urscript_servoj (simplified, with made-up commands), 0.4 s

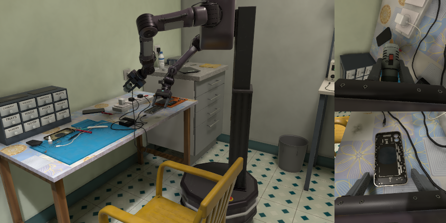R joints 34 43 -81 69 -24 17 -153, 450 -138 17, 19 68 -70, 96 -27 0, 92. L joints 84 26 -127 94 -16 -48 -131, 593 71 190, 75 -10 -66, -66 -4 -75, 34. Torso joints 824. Base. Camera -81 1595 603, 25 -91 -33, -97 -26 -2
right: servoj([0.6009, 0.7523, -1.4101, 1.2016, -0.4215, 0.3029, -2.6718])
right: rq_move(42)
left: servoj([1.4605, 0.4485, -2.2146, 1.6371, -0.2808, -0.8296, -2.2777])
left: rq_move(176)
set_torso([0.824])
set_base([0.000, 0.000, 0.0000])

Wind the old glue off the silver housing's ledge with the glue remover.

right: rq_move(60)
left: servoj([1.4610, 0.4489, -2.2142, 1.6388, -0.2820, -0.8310, -2.2777])
left: rq_move(255)
set_base([0.000, 0.000, -0.0001])
